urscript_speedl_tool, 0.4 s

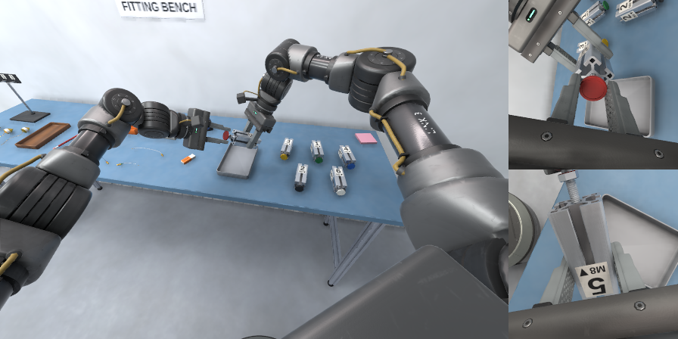R -24 418 583, -43 89 -12, -45 -9 89, 40. L -93 368 543, 76 50 43, -20 80 -57, 29. Camera 1397, 0 69 72, 100 0 0

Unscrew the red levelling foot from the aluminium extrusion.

speedl(in_tool([0.000, 0.000, 0.000, 0.00, 0.00, 0.00]), a=5) # right
rq_move(254) # right
speedl(in_tool([0.001, 0.000, -0.004, 0.01, -0.01, -2.24]), a=5) # left
rq_move(202) # left
